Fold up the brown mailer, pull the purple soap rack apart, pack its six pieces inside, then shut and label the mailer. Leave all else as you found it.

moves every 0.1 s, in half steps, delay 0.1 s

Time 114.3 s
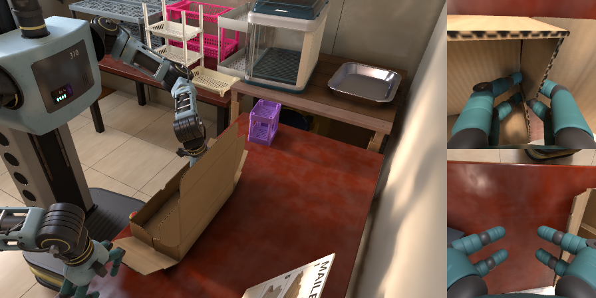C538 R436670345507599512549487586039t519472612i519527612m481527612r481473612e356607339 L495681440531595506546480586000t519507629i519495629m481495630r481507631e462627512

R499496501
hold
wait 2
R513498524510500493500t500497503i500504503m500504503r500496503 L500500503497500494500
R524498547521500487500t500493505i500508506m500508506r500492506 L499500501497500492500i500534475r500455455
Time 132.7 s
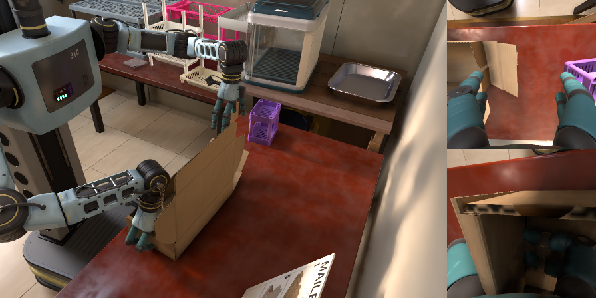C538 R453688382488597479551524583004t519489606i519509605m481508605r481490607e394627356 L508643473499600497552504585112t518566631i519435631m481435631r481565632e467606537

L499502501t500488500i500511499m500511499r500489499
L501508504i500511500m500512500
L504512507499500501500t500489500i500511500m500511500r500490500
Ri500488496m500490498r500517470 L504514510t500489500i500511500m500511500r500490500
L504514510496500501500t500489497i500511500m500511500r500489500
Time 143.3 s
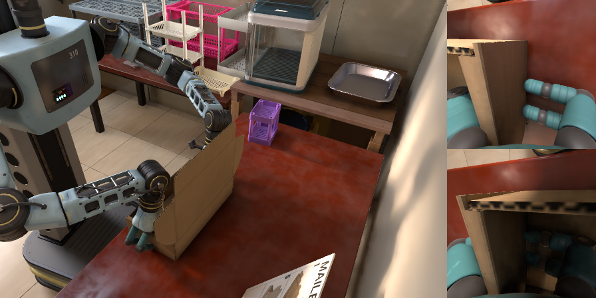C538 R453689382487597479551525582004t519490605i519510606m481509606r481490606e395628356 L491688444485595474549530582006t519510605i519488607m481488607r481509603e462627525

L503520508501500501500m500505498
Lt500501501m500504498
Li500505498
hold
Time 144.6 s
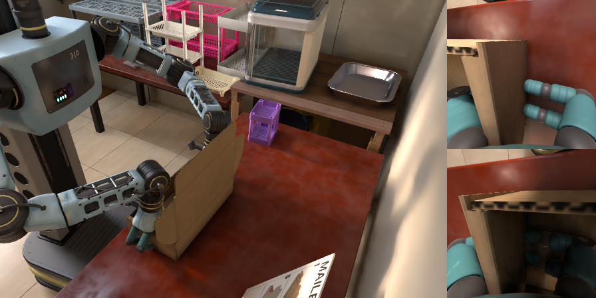C538 R454688382488597480551523583004t519490605i519510606m481509606r481490606e394628356 L491688444487597478550526583004t519509605i519489607m481489607r481509605e462626524

R524490462 L524480470499500501500
R533496451497496500500 L531488461499498501500
R540500444 L537492455
R537504446497496500500 L534498458497498500500
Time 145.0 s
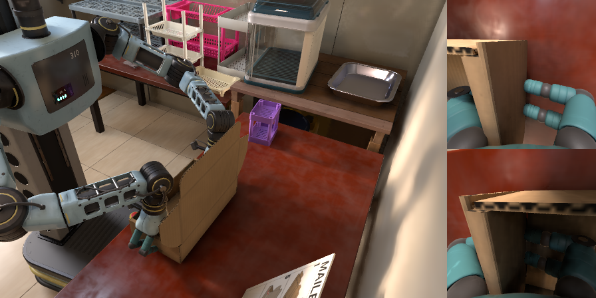C538 R457686378488597481550523584004t519490605i519510606m481509606r481490606e395626355 L494686440487597478549525583004t519509605i519489607m481489607r481509605e463625518

R526510460 L524504470497498500500
R513514476 L514508486
R504512487494498500500 L507506496
hold
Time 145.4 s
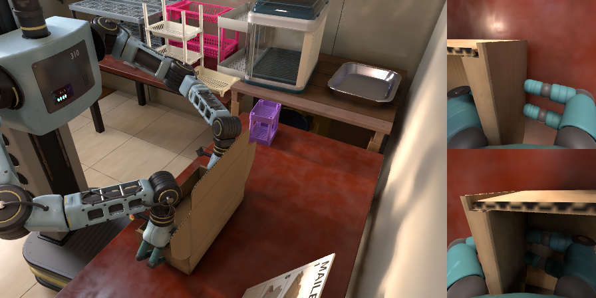C538 R463688371488598481549522585004t519490605i519510607m481509606r481490606e397625356 L499687434487597478548525584004t519509605i519489607m481489607r481509605e463624510

hold
hold
R499498501500500500500 L499498501500500500500
hold
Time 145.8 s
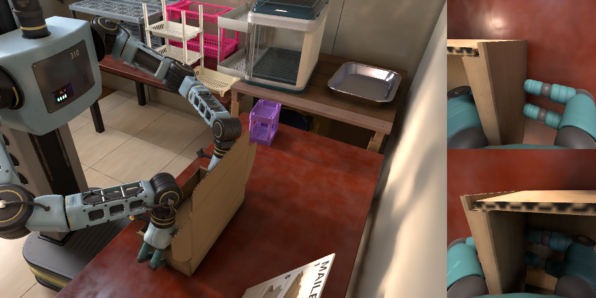C538 R463688370489597481548523585004t519490605i519510607m481509606r481490606e398625356 L499688433488597478548525584004t519509605i519489607m481489607r481509605e463624509

hold
hold
R499498501500500500500 L499498501500500500500
hold
Ri500489497m500489498
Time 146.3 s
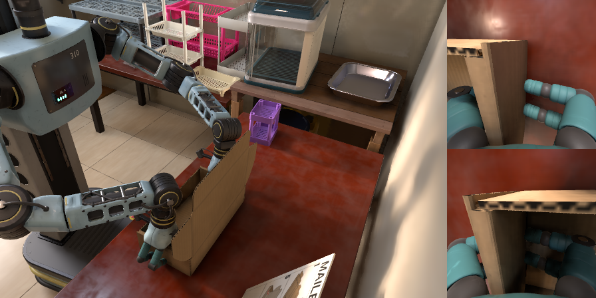C538 R463688371489598482549521585004t519490605i519510607m481509606r481490605e397625356 L499688434488597479547524585003t519509605i519490607m481490607r481509605e463624509

hold
hold
Rt500506494i500494498m500494499r500512484 Lt500495496i500511492m500510492r500491493
Rt500501500i500499500m500499500r500501499 Lt500499499i500501499m500501499r500499499
Rt500498500i500502500m500502500r500498500 Lt500502500i500498500m500498500r500502500
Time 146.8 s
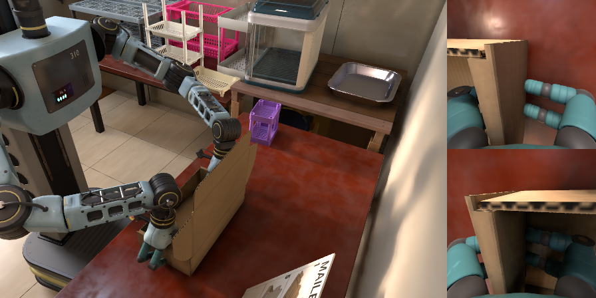C538 R463688371489598483549520585004t519489606i519509607m481510606r481490606e397625356 L499688433489597479547524585004t519510605i519490607m481489607r481509605e463624508

Rt500496499i500504500m500504500r500497499 Lt500504500i500496500m500496500r500504500
Rt500495500i500507501m500507501r500495500 Lt500506501i500494500m500495500r500506501
Rt500494501i500508501m500508501r500494501 Lt500507502i500493501m500494501r500508503
Rt500497502i500506502m500506502r500495503 Lt500504502i500495501r500505503
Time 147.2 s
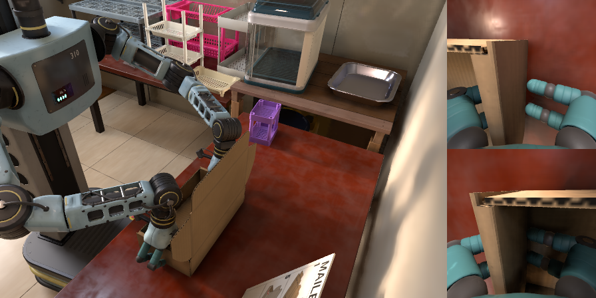C538 R463688371489598482549521585017t519483607i519516608m481516608r481484606e397625356 L499688434488597479547524585017t519516607i519483608m481484608r481515606e463624509

Ri500503501 Lt500502502i500498501
Lm500499501r500501502
Rt500499501i500501501 Lt500501501r500501501
Rm500502502
Rm500503502
R499480501500500497500i500502501 L499476501
R497438500510500493500i500502501m500503502 L499430504503502497500
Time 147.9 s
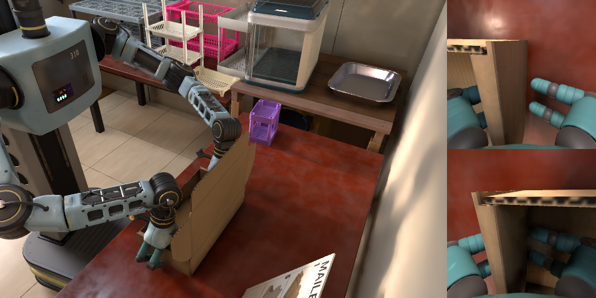C538 R463688371489598482549521585022t519481609i519518608m481518608r481481609e397625356 L499688434488597479547524585022t519519609i519481609m481481609r481519609e463624508

R492396503520500486500i500501501m500501501 L494386508510502493500
R482370510530498482500m500499500 L484364518513502490500
R466368523531498477500i500499500 L470366532511500489500
R446376534527498476500 L455378554503498489500
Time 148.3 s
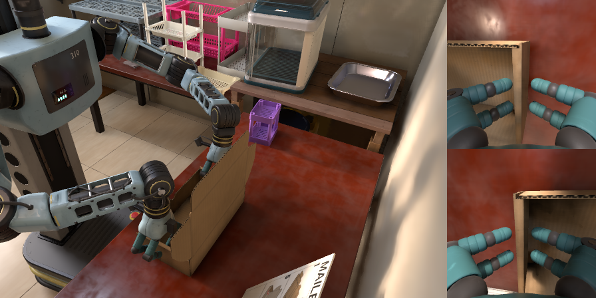C538 R463674371496599491550510586023t519481609i519520609m481520610r481481609e393621351 L499673435491598483549519585022t519519609i519481609m481481609r481519609e466619512

R429384548523500475500 L442388569496498490500
R418388553520500475500 L436392580489500491500e498474606
R426408548517500477500 L442410572490500493500
R452442531 L463444548
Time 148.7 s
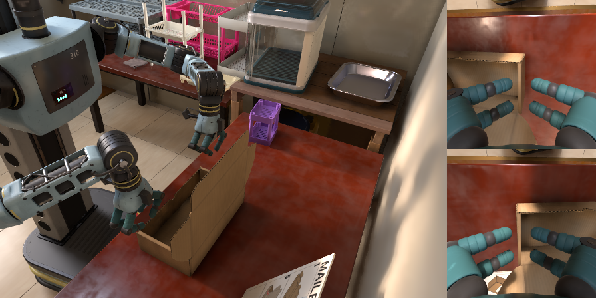C538 R453654378511599504549491587023t519481609i519519609m481519610r481481609e379616343 L491653444499598481549517586022t519519609i519481609m481481609r481519609e467614526

hold
hold
L499498501
hold
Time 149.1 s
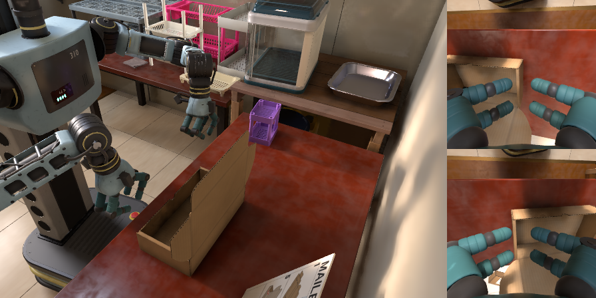C538 R447647382517598509548484586023t519481609i519519609m481519610r481481609e373613341 L486647450501598479549518585022t519519609i519481609m481481609r481519609e467612533

hold
hold
R499498501
R500496503
hold
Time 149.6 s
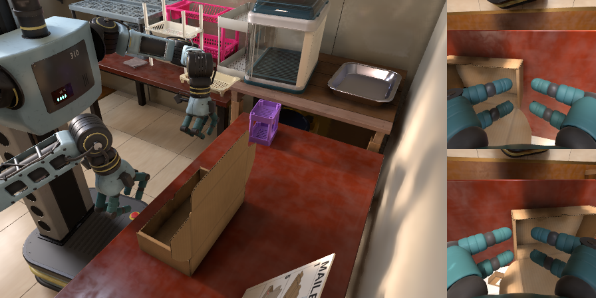C538 R447647382517598509548484586023t519481609i519519609m481519610r481481609e373613341 L486646450500598479549518585022t519519609i519481609m481481609r481519609e467612533

hold
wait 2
Lt500505506i500495506m500495506r500505506
Lt500517517i500482518m500482518r500518518
Lt500532521i500465522m500465522r500535522
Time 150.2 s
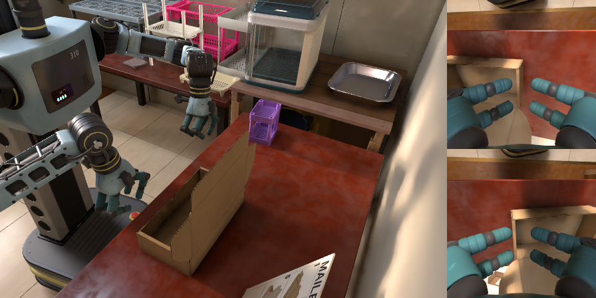C538 R447647382517598509548484586023t519481609i519519609m481519610r481481609e374613341 L486646450500598479549518585028t519522613i519478613m481478613r481521612e467612533

Lt500537514i500460515m500460515r500540515
Lt500528505i500473506m500473506r500528506
Lt500515500i500484500m500484500r500517500
hold
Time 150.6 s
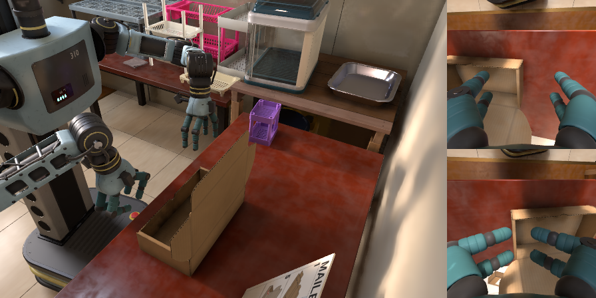C538 R447647382517598509548484586023t519481609i519519609m481519610r481481609e374613341 L486646450500598479549518585103t519560632i519441632m481441632r481559632e467612533

hold
Lr500501500
Rt500496506i500504506m500504506r500495506
Rt500483517i500518517m500518517r500482518
Rt500468521i500535521m500534521r500465522
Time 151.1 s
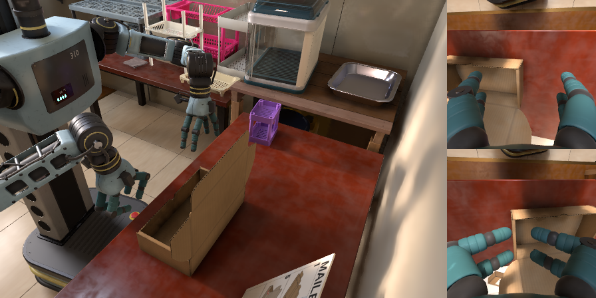C538 R447647382517598509548484586028t519478613i519521613m481522613r481479612e374613341 L486646450500598479549518585112t519566631i519434631m481434631r481566631e467612533

Rt500463515i500540515m500540515r500460515
Rt500472505i500527506m500527506r500472506
Rt500485499i500516500m500516500r500484500
Rt500494499m500507499r500493499
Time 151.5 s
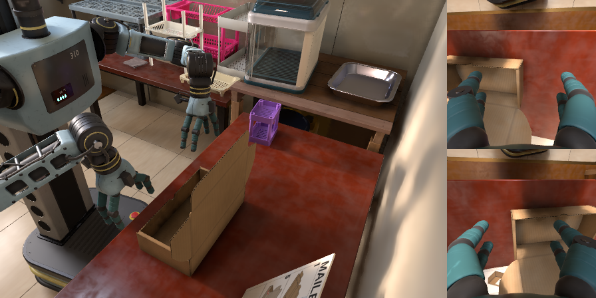C538 R447647382517598509548484586104t519440632i519559632m481559632r481441632e374613341 L486646450500598479549518585112t519566631i519434631m481434631r481566631e467612533

hold
hold
B503508492
B508522479
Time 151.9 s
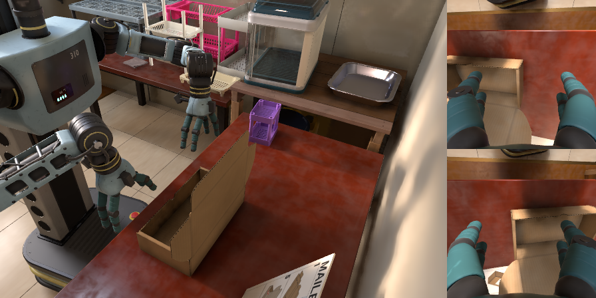C538 R447647382517598509548484586112t519434631i519566631m481566631r481434631e374613342 L486646450500598479549518585112t519566631i519434631m481434631r481566631e468612533

B513537464
B517546456
B518548454
B515542460
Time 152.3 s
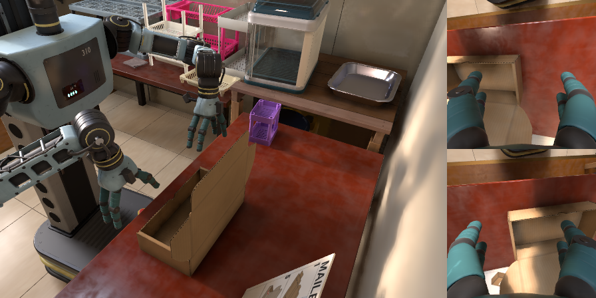C538 R449646387518598507557484581112t519434631i519566631m481566631r481434631e371613355 L494646451498598479558518579112t519566631i519434631m481434631r481566631e486612535

B510529472
B505513487
hold
L496498496
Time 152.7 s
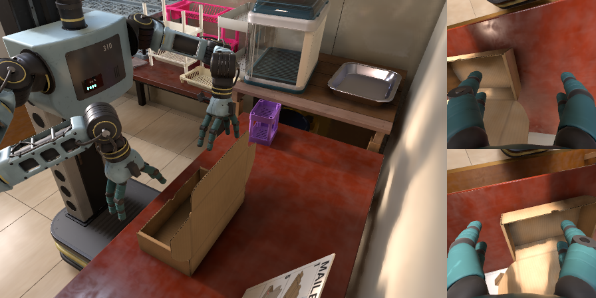C538 R451646390518598506562484577112t519434631i519566631m481566631r481434631e370613362 L500646450497598479563518575112t519566631i519434631m481434631r481566631e495612535

hold
hold
hold
hold
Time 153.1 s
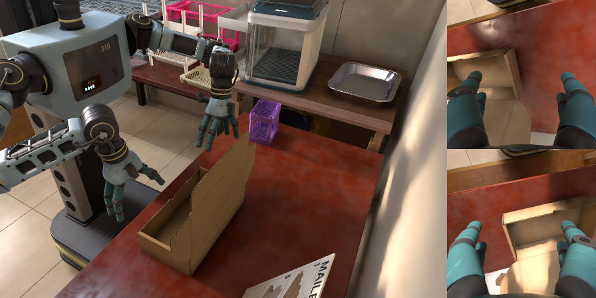C538 R450647389518598506562484577112t519434631i519566631m481566631r481434631e370613361 L500646450497598479563518575112t519566631i519434631m481434631r481566631e495612535

hold
R503502517506514494500t500505500i500494500m500495500r500505500 L523482537
R508504534513526487500 L546468572
R513506550518536485500t500505500m500495500r500505500 L568454602
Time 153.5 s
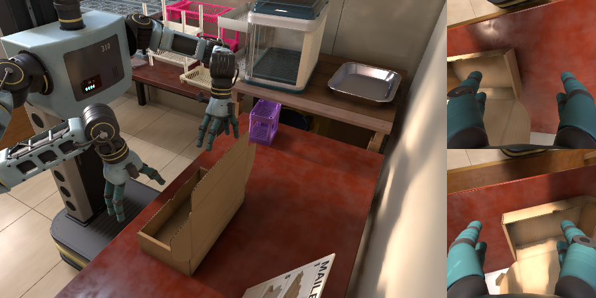C538 R450647390520598507565482574110t519437631i519563631m481564631r481437631e370613362 L501645452497598479563518575112t519566631i519434631m481434631r481566631e495611539

R514506554523540483500t500504501i500494502m500494502r500507502 L572452609
R515506552523540483500t500511502i500482503m500482503r500518503 L570452605501498501500
R514506551524540485500t500500499i500501500m500500499r500499500 L565458596501492501500
R514506551526538486500m500505498 L551470577504480504500
